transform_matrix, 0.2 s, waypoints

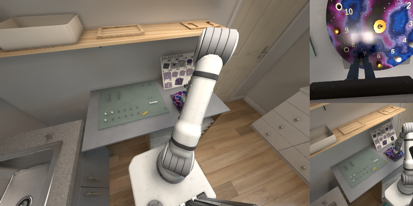R 390 -301 48, 1 -1 -100, -9 -100 0, 12. Base. Head -21 50. Camera -5 122 705, 60 -23 -76, -36 -93 0
matrix: 0.996 -0.085 0.011 0.390 -0.085 -0.996 -0.006 -0.301 0.011 0.005 -1.000 0.048; gripper: 0.012
base: 0.000 0.000 0.000
head: -0.372 0.869

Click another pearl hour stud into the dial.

matrix: 0.996 -0.086 0.013 0.391 -0.085 -0.996 -0.007 -0.301 0.013 0.006 -1.000 0.043; gripper: 0.000
